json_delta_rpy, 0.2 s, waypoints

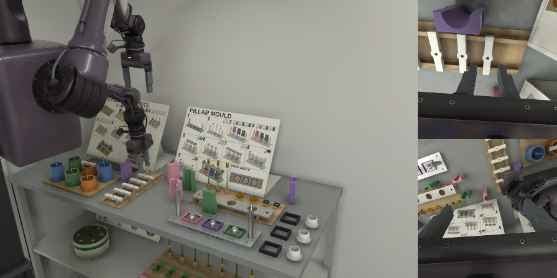R 471 86 421, 0 0 -100, 0 100 0, 110. L 520 165 74, 3 -12 -99, 98 20 0, 31. Base. Camera -325 -970 729, 69 63 -37, 67 -75 -3

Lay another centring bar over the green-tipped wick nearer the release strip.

{"right": {"position": {"x": 0.3, "y": -0.5, "z": 0.0}}, "left": {"position": {"x": -0.2, "y": -0.5, "z": -2.2}, "rotation": {"roll": -0.2, "pitch": 0.1, "yaw": 0.0}}, "base": {"forward": 0.1, "left": -0.1, "turn_left": 0.0}}
